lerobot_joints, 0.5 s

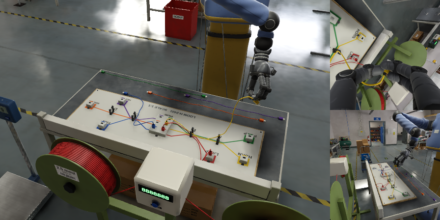R joints 103 9 -117 98 -66 -35 157, 900 68 371, 68 -5 -73, 69 38 62, 0, tips 0 -14 161, 15 -1 157, -15 17 162. Torso joints 928. Base. Camera 1975 -197 1184, -76 -10 -64, -13 99 0
{"j1.pos": 102.5, "j2.pos": 9.4, "j3.pos": -116.7, "j4.pos": 98.3, "j5.pos": -66.1, "j6.pos": -34.7, "j7.pos": 157.5, "grip.pos": 0, "thumb_x.pos": 0.0, "thumb_y.pos": -13.7, "thumb_z.pos": 160.9, "index_x.pos": 15.2, "index_y.pos": -0.6, "index_z.pos": 157.0, "middle_x.pos": -15.2, "middle_y.pos": 16.7, "middle_z.pos": 161.8, "t1.pos": 928.2, "forward.pos": 0.0, "left.pos": 0.0, "turn_left.pos": 0.0}

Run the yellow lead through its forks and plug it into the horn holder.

{"j1.pos": 102.6, "j2.pos": 10.1, "j3.pos": -116.6, "j4.pos": 98.1, "j5.pos": -65.1, "j6.pos": -34.6, "j7.pos": 155.8, "grip.pos": 0, "thumb_x.pos": 0.0, "thumb_y.pos": -5.5, "thumb_z.pos": 156.7, "index_x.pos": 15.2, "index_y.pos": -0.8, "index_z.pos": 156.7, "middle_x.pos": -15.2, "middle_y.pos": 0.8, "middle_z.pos": 152.8, "t1.pos": 928.2, "forward.pos": 0.0, "left.pos": -0.1, "turn_left.pos": 0.0}
